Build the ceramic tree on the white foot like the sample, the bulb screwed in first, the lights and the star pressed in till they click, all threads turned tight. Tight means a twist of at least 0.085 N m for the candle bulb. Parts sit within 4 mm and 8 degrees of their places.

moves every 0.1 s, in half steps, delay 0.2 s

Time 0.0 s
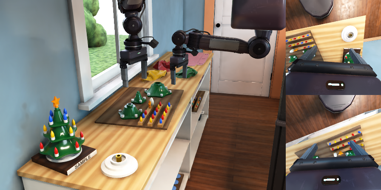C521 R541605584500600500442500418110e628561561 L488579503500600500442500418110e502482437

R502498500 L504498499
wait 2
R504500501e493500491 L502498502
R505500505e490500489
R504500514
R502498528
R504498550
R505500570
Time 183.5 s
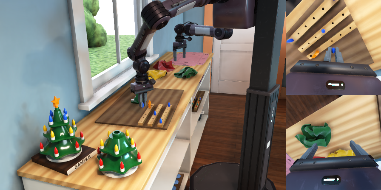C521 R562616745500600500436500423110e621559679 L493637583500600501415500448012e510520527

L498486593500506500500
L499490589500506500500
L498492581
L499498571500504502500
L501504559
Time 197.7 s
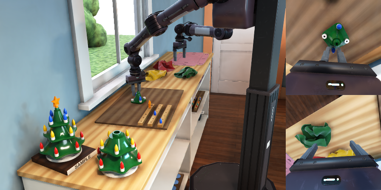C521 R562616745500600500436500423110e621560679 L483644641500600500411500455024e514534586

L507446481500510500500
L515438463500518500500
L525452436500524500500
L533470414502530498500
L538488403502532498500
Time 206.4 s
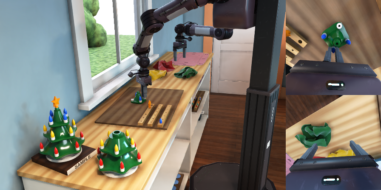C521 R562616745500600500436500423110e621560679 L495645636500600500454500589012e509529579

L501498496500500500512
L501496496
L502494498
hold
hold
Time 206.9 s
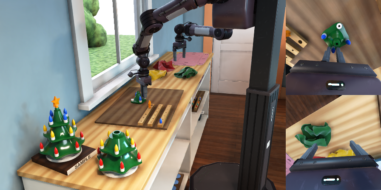C521 R562616745500600500436500423110e621560679 L495645636500600500454500589024e508529578

hold
hold
hold
L502498498
hold
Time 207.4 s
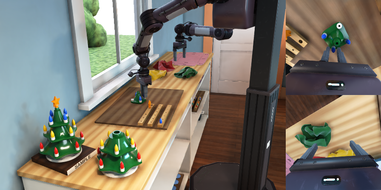C521 R562616745500600500436500423110e621560679 L495645636500600500454500589024e508529578

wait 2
L502482498
L501466494
L506458473
L514458447
L518470420
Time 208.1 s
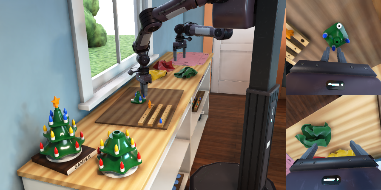C521 R562616745500600500436500423110e621560679 L495641635499600500454500589024e507527576

L522484404e487476417
L525492397500500498500
L523496399
L525498399
L525498397
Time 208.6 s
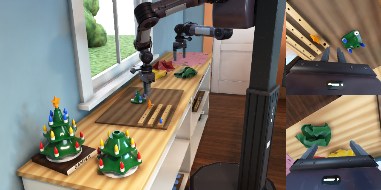C521 R562616745500600500436500423110e621560679 L500634614500600500454500589024e503520553

L525500399
L525502399
L525502399
L523502399
L524504403
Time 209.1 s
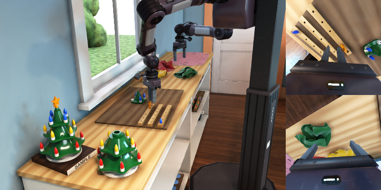C521 R562616745500600500436500423110e621560679 L506634585500600500454500589024e508514529

L523504410502500500500
L520506420
L518510431
L515512449
L510516462
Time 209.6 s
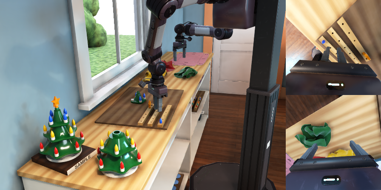C521 R562616745500600500436500423110e621559679 L513636558500600501454499589024e518506510

L505514481
L503512493
hold
hold
hold
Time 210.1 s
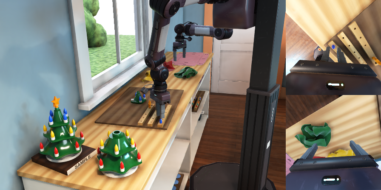C521 R562616745500600500436500423110e621559679 L514640551500600501454500589024e519506510

hold
hold
L502500502
hold
L504498501
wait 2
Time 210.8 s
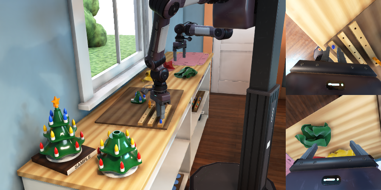C521 R562616745500600500436500423110e621559679 L514640551500600501454500589024e519507510

L502506500
L502512500
L504522499
L504528499500500500476e484518525
L502524502
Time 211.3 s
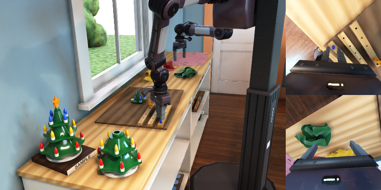C521 R562616745500600500436500423110e621559679 L514642551500600501454500589024e518508511

L500514502
L504508499
hold
hold
hold
